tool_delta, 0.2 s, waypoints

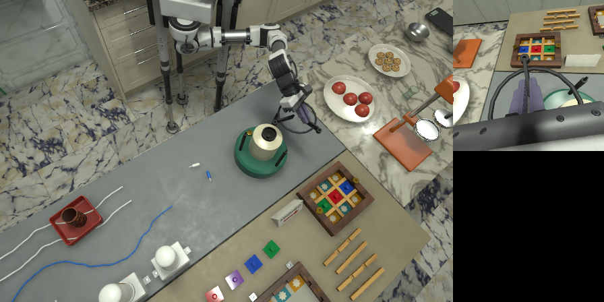R 375 826 538, 59 66 -47, -62 0 -78, 6. Base. Camera 1104, 9 90 43, 100 -10 0

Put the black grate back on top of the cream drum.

R505546466489499509494 B500500500
